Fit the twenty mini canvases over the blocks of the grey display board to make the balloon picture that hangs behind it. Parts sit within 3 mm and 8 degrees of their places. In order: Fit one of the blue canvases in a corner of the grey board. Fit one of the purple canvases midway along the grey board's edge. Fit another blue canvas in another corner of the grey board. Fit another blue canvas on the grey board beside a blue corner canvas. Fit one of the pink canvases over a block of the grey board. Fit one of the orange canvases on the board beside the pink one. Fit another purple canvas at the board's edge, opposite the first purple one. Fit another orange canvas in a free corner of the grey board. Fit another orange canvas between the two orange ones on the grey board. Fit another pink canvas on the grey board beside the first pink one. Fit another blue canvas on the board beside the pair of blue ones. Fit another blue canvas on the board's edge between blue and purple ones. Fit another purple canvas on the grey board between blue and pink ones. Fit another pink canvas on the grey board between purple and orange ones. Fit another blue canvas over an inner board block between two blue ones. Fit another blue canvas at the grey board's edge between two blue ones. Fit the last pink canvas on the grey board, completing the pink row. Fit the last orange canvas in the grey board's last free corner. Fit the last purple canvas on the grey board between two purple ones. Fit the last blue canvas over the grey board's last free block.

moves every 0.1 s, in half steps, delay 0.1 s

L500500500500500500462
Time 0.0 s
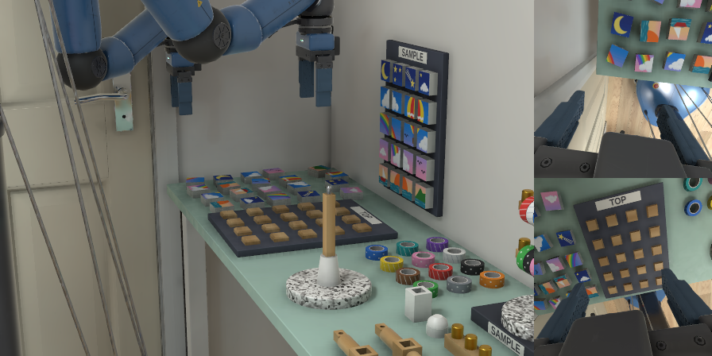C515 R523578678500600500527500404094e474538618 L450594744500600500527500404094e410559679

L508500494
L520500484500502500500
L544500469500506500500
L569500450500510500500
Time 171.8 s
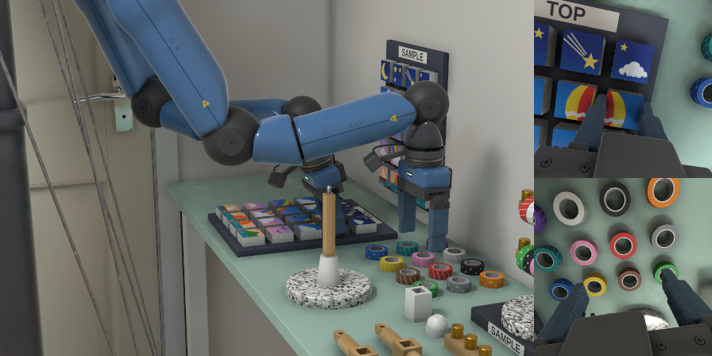C515 R565625606500600500533500406094e486578603 L532636656527596508530500405041e444579685

hold
L500500500500500500510
L500500500500500500505
hold
hold
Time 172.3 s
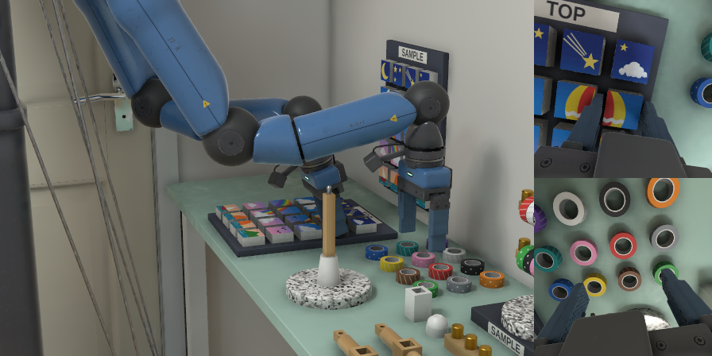C515 R565625606500600500533500406094e486578603 L532636656527596508530500405051e444579685

hold
hold
hold
L500492500
L498482500
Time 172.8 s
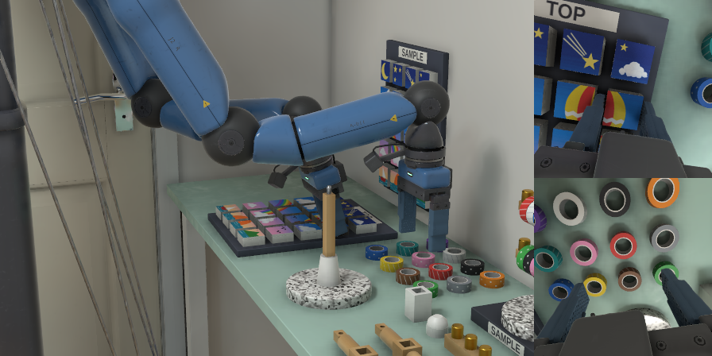C515 R565625606500600500533500406094e486578603 L532636656527596508530500405046e444579685

L498468500
L498456500
L500456500
L500464500
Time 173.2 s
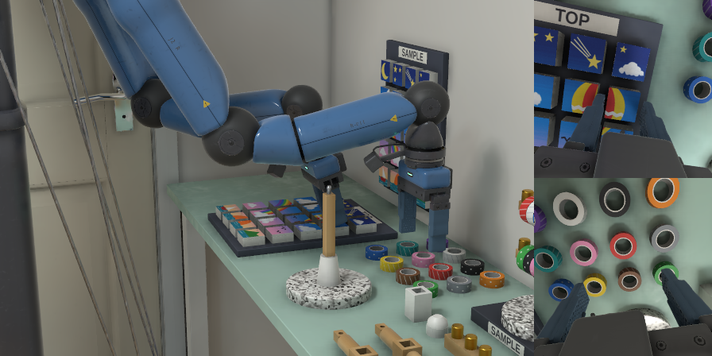C515 R565625606500600500533500406094e486578603 L531629656527596508530500405046e444579685

L500478500
hold
hold
L499492514499500506540
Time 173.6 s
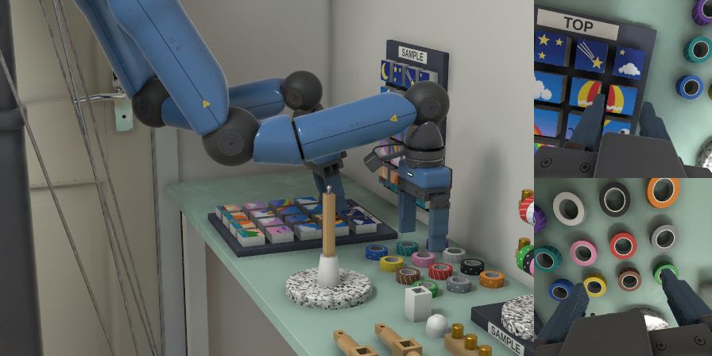C515 R565625606500600500533500406094e486578603 L531624656527596508530500405046e444579685

L497482532497500512540
L495470550495500515540
L494462564493500521540
L494458572492500525540
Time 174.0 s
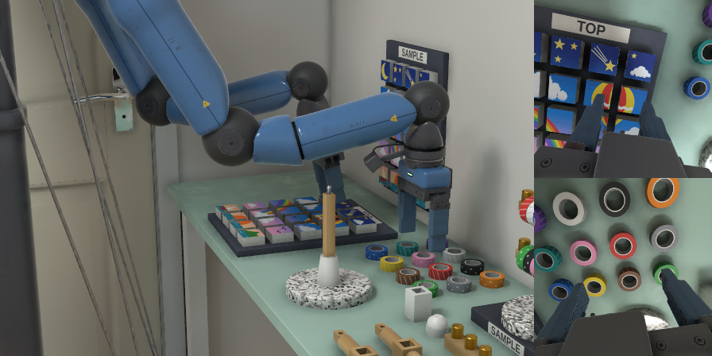C515 R565625606500600500533500406094e486578603 L531621662520598506530500405051e446578688

L494460570493500523528
L495468556496500520500
L496476538497500514500
L496488518
